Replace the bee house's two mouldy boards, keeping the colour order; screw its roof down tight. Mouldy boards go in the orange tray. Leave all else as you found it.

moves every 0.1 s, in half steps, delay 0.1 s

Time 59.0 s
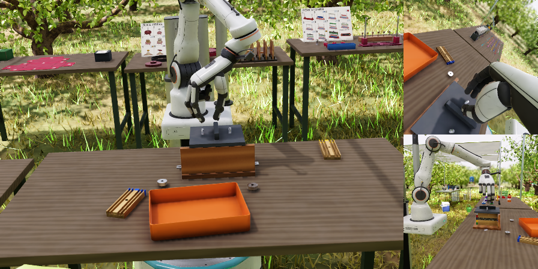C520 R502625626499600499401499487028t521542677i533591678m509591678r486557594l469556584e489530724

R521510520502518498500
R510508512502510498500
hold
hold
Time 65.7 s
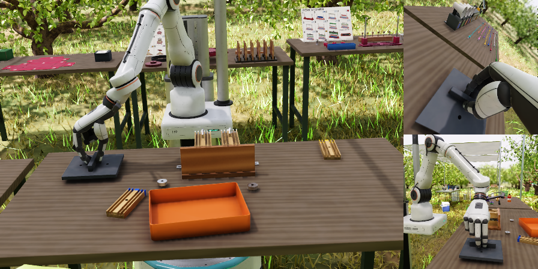C520 R401661628500600500400500500010t522552677i534583678m509583678r486560580l469559572e465535711

R502510500498500502500t503521492i497488496m500491496r500501499
R502504502t501507498i499496499m500497499
Rt500499500i500501500m500501500r500499500
R500498502t500499500r500499500
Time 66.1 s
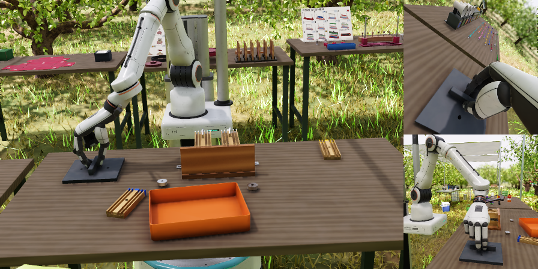C520 R401664628499600499400499500012t522551677i534583679m509584678r486560579l469559572e464535709

Rt500499500i500502500m500502500
Rt500498500i500502500m500502500
Rt500494500i500506500m500506500r500500502l500499502
Rt500488499i500510499m500511500r500499506
Rm500509500r500499505l501497507
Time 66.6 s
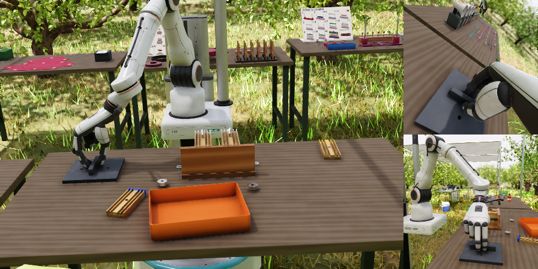C520 R401664628499600499400499500022t521546677i534588679m509589678r486559581l469559573e464535709

R502498502t500494500m500504500r500498509l501498505
R504498503l502497505
Rr500499506l501498504
hold
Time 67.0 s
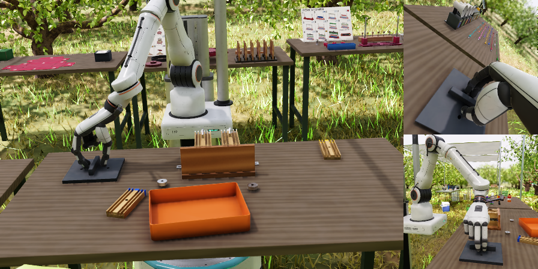C520 R401664628499600499400499500037t521537677i534595678m509595678r486557590l470555580e464535709

Rr500500503l500500503
hold
R500492500l500501502
R500478500
R500468502
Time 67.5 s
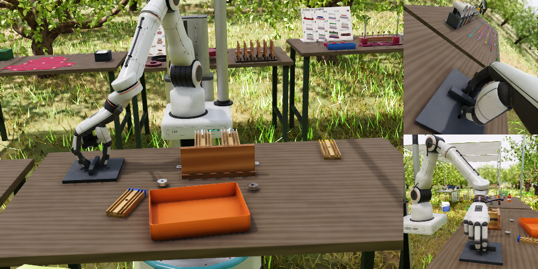C520 R401663628499600499400499501036t521538677i534595678m509595678r486557594l470555583e464535709

R502470502
R510472502
R522472502502500498500
R546468502t500495500i500505500m500506500
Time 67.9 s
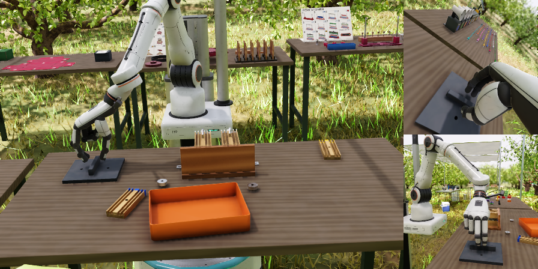C520 R402657628499600499400499501036t521538677i534595678m509595678r486557594l470555584e466534713

R571458503t500489500i500511500m500511500
R587452504t500488500i500512500m500512500
R595452503m500508500
R599454504
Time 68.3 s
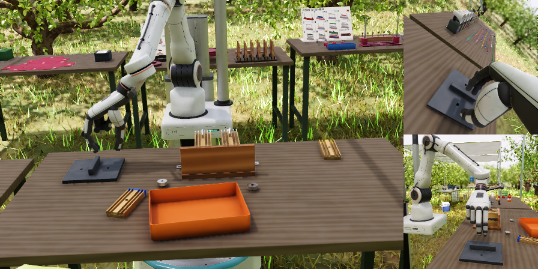C520 R416648628499600500400499501055t521529677i534605678m509605678r486557594l470555584e472531719

R599456504
R599458502
R601460502
R601462504
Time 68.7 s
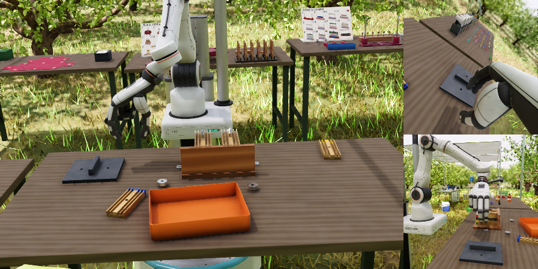C520 R438638629499600499400499501062t521525677i534608678m509608678r486557594l470555584e477528726

R603464504
R603470502501498496500
R606472501
R605478503
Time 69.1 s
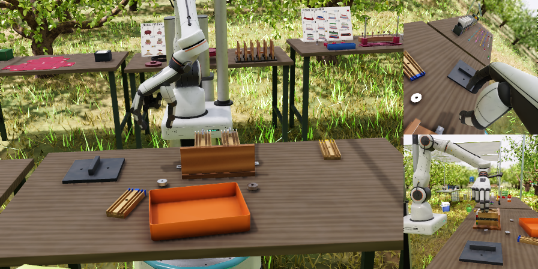C520 R460631629499600499400499500062t521525677i534608678m509608678r486557594l470555584e481528730

R607484503
R603498502
R599516502
R579534502
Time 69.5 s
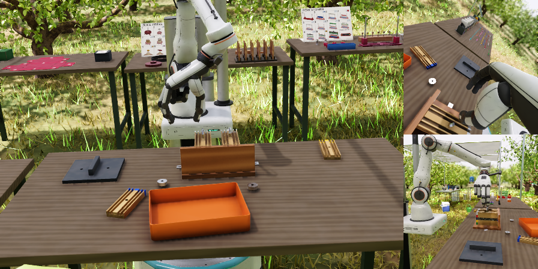C520 R483627630499600499400499500062t521525677i534608678m509608678r486557594l470555584e485528727

R549546501
R522542500501498496500
R506530501
R500526502
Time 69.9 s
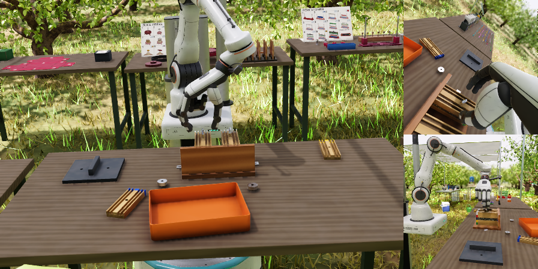C520 R496636630499600500400499500062t521525677i534608678m509608678r486557594l470555584e489530721

R498534502
R498542502500500500500
R498542502
R500534502
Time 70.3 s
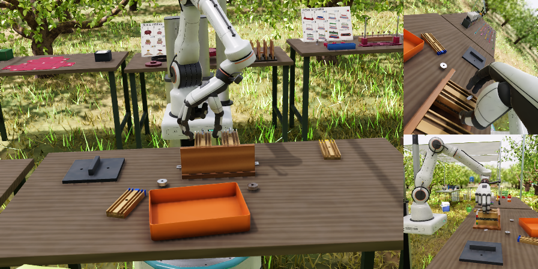C520 R496644630500600500400500499062t521525677i534608678m509608678r486557594l470555584e491531718

R500524502
R500512500t500508500i500496500m500495500
R500504500
Ri500496500m500495500
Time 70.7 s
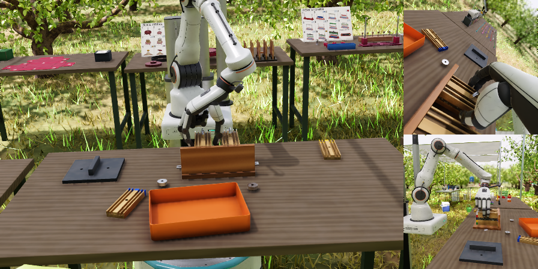C520 R496650630500600500400500499060t521526677i534607678m509607678r486557594l470555584e492533716

Rt500501499i499500500m500499499
Rt501509498i499497500m500496499r500501498l501501499
Rt501518496i499493499m500492498r500500496l501501496
Rt502524495i499489498m499489497r500500496
Rr500500496l501501496
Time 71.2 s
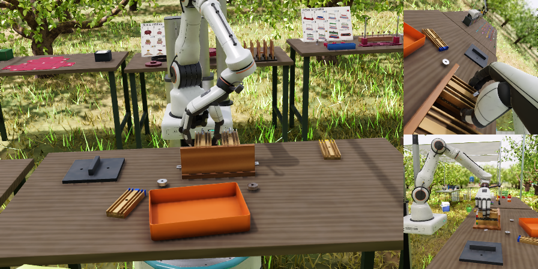C520 R496650630500600500400500499051t521532676i533605678m509605678r486557591l470556582e492533716

Rm499488497r500500496l501501497
R496498501r500500496l501501497
Rt501522495r500501496l500501497
Rm500489497r500501496l500500497
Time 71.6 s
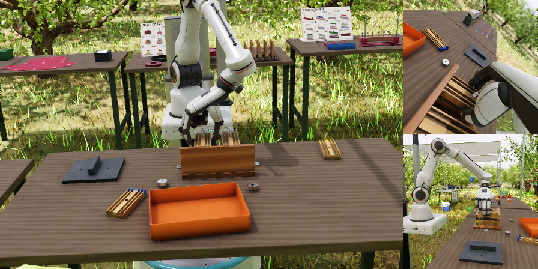C520 R496650630500600500400500499051t522532676i533604678m509604678r486557586l470557578e492533716

Rr499501496l500501497
hold
Rr499501497l500501497
R500488502
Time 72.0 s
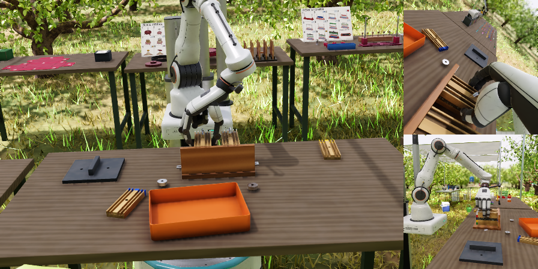C520 R496650630500600500400500499051t521532676i533604678m509604678r486558582l470558574e492533716

R500476502
R500458502r500502499l500501499
R498446502
R498438502
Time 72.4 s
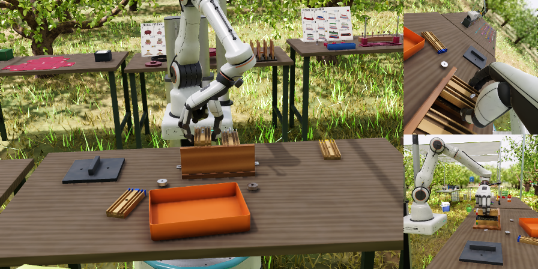C520 R496644630500600500400500499051t521532676i533604678m509604678r486559580l469559572e491532718

R498440502r499502499
R500450502
R500464502
R498482500
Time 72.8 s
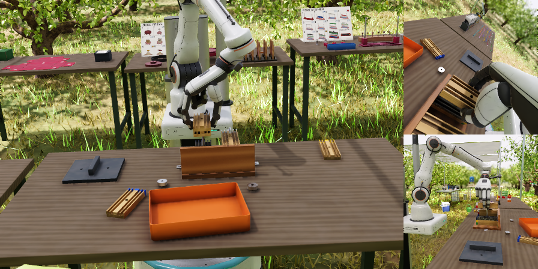C520 R496632630500600500400500499051t521532676i533604678m509604678r485561579l469560572e489530723

hold
R498500502
hold
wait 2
R493486503
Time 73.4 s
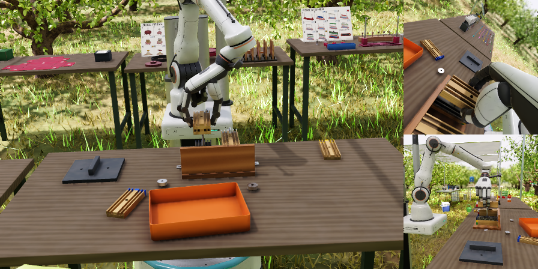C520 R496631630500600500400500499051t521532676i533604678m509604678r485561579l469560572e489530723

R487476504
R465480504
R440498507
R419524510
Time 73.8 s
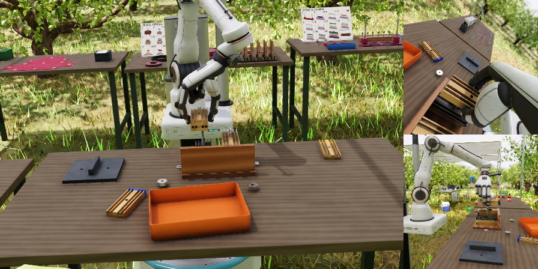C520 R494628630500600500400500499051t521532676i533604678m509604678r485561579l469560572e487529725

R409544510
R407558510t500522495
R411564508
R417570509
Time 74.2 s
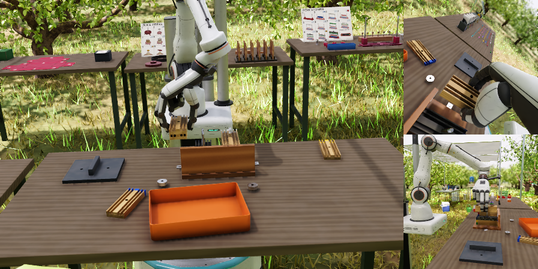C520 R474637632501600501400501499051t521532676i533604678m509604678r485561579l469560572e483528728

R423572508
R430576508
R440574505
R462558505
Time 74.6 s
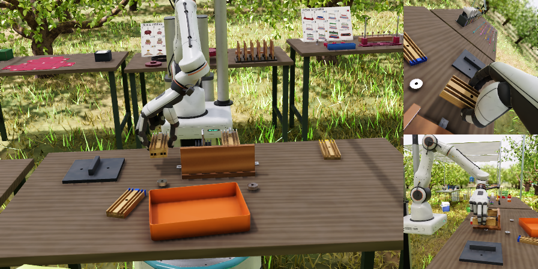C520 R457653633501600501400501499051t520532676i533604678m509604678r485561579l469560572e481529722

R483540503
R494530501
R498526502
R500518502
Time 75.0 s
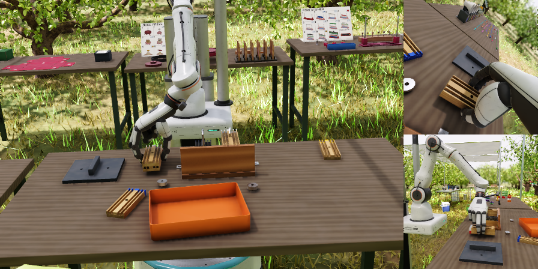C520 R452663634501600500400501499051t520532676i533604678m509604678r485561579l469560572e480531716

R502510502t501516497i500492499m500492498
R500506502t500506499i500497499m500497499
R500502502t500499500i500501500m500501500
Rt500499500i500502500m500501500
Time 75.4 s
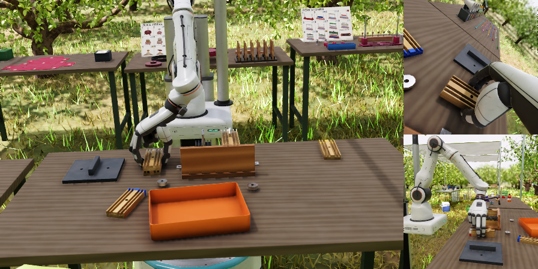C520 R452667634500600500400500499051t520532676i534604678m509604678r485561579l469560572e480532714

Rt500499500i500502500m500502500
Rt500498500i500503500m500502500
Rt500493500i500505500m500506500r500499502l500499502
Rt501487500i500510500m500510500
Rt501489500i500507500m500507500r500497508l501497507
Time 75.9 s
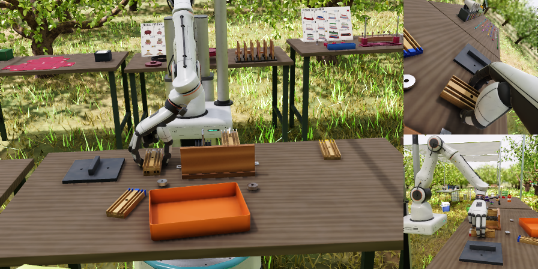C520 R452667634500600500400500499059t520528677i534608678m509608678r485561580l469560572e480532714

Rt501494500r500498505l502496506
R500494502r500498509l501498507
R500480502r500499507l500500504
R500466502r500499506l500501504
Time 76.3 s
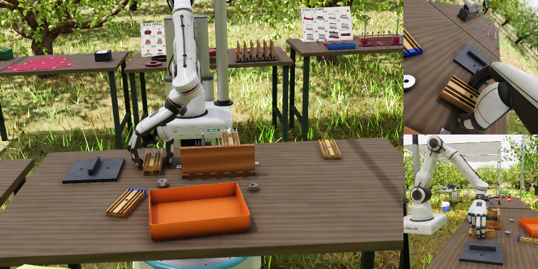C520 R452667634500600500400500499076t521518677i534615678m509615678r486558589l469556580e480532714

R500454502
R500454500l501500502
R500466502r500500501
R506474503t500505500i500495500m500495500l501499501
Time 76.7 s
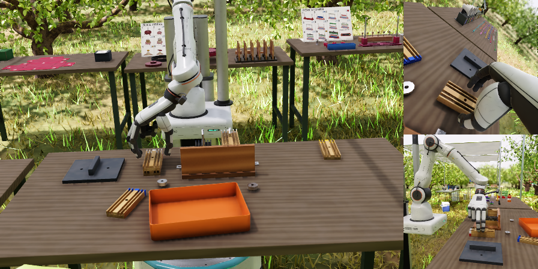C520 R452657634500600500400500499076t521518677i534615678m509615678r486557593l469556584e480530720

R521470508
R541458511t500505500i500495500m500495500
R565448514t499500500i500500501m500499500
R581446515t500505499i500498500m500497499r500500498l500500499
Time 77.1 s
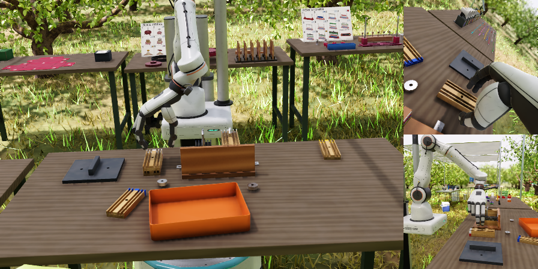C520 R456651635500600500400500499067t522522677i534610678m509611678r486557594l470555584e481529726

R589448512t500501500i500499500m500498500r500501500l501500500
R592452509t500504500i500497500m500497500r500500499
R595456503t501511499i499493499m500494499r500501497l501501498
R594460499t500500501i500499500m500501500r500500501l500500501
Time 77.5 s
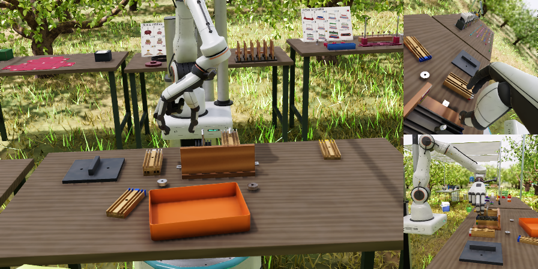C520 R478638638499600499400499499062t521525676i534609678m509608678r486557593l470556584e483528731

R597464493t500497500m500502500r500500501
R598470487
R601478484
R595490479
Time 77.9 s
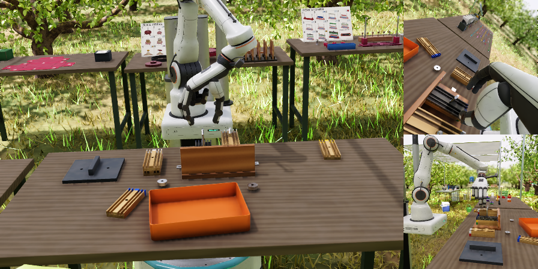C520 R499631636499600500400499499062t521525676i534608678m509608677r486557594l470555585e488529727

R590506476
R571522476
R543534485
R519536493
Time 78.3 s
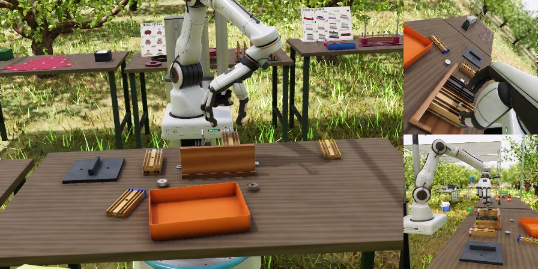C520 R517633631498600500400498500063t521524676i534608678m509608677r486557594l470555585e497533718

R505528497
R500526500
R498532502
R498538502
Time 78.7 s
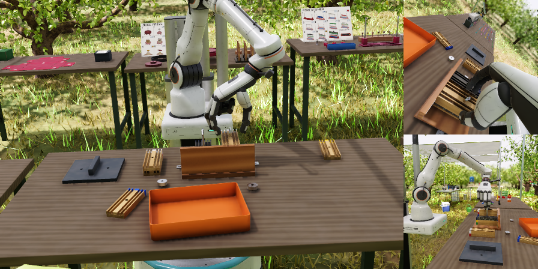C520 R519640630499600500400499499063t521524676i534608678m509608677r486557594l470555585e499535714

R498540502
R498534502
R498524502
R498514502t500505500i500495500m500496500
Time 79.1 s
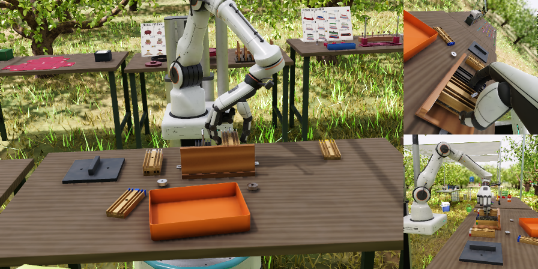C520 R519649630499600500400499499063t521524676i534608678m509608677r486557594l470555585e501536712

R498504502
Rt500505500i500495500m500496500
R498498502t500504500i500501500m500496500
Rt500504500m500501500
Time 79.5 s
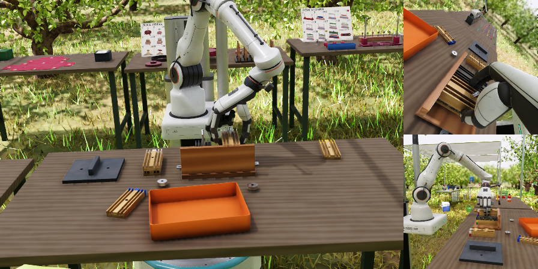C520 R519650630500600500400500499054t521529676i534604678m509605678r486557594l470555585e501537711

Rt500502500i500498500m500499500
Rt501510498i499493499m500495499r500500497l500500497
Rt501518496i499488498m500489497r500500496l501500496
Rt501521495i499488498m499489497r500500496l501501496
R498494502t501522495i499488498m499489497r500500496l501501496
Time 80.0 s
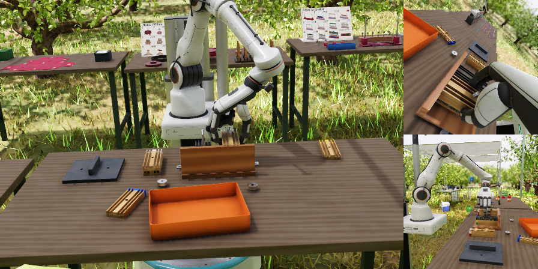C520 R519650630500600500400500499052t522531676i533604678m509604678r486557592l470556582e501537711

R498484502i499488498r500500496l501501496
R498468502m500489497r500501496
R498452502r500501496l500501497
R498442502r500501496l500501497
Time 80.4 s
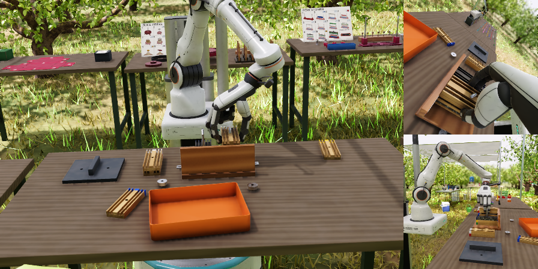C520 R519647630500600500400500499051t521531676i534603678m509603677r486557587l470557578e501536712

R498438502
R500444502r500501496l500501497
R500456502
R498472502
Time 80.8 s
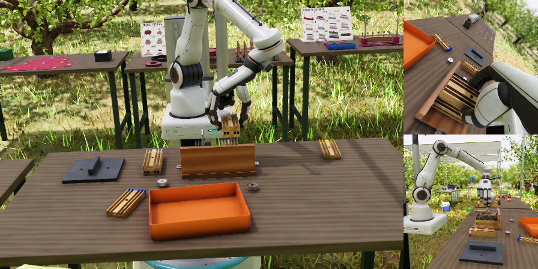C520 R519633630500600500400500499051t521532676i534603678m509603677r486558582l469558574e498534716

Rr499502498l500501499
R498496502
hold
hold
R505490497
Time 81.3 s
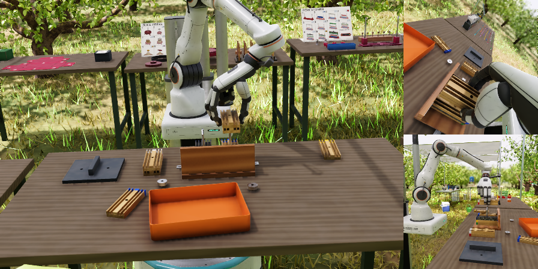C520 R519631630500600500400500499051t521531676i534603678m509603677r486560580l469560572e498533717

R516484491
R538488479
R559496464
R576508453
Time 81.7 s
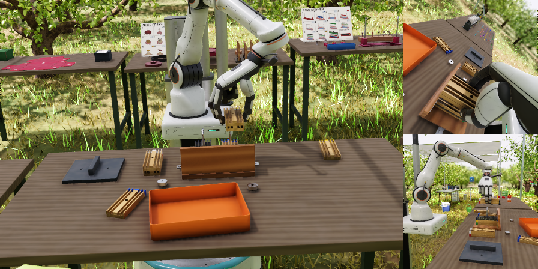C520 R524629627500600500400500499051t521531676i534603678m509603677r486560580l469560572e500535714

R583518448
R582528450
R580536451498502498500
R576546453
